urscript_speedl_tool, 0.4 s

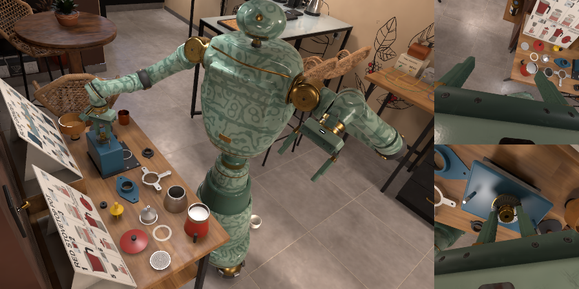R -369 840 1009, 0 100 0, -98 0 22, 35. L 301 541 610, -53 75 -40, -64 -4 77, 110. Base. Camera 1005, 9 63 77, 99 -14 0

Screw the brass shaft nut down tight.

speedl(in_tool([0.001, 0.000, -0.001, 0.00, 0.00, -0.01]), a=5) # right
rq_move(255) # right
speedl(in_tool([0.000, 0.000, 0.000, 0.00, 0.00, 0.00]), a=5) # left
rq_move(0) # left
set_base([0.000, 0.000, 0.000])
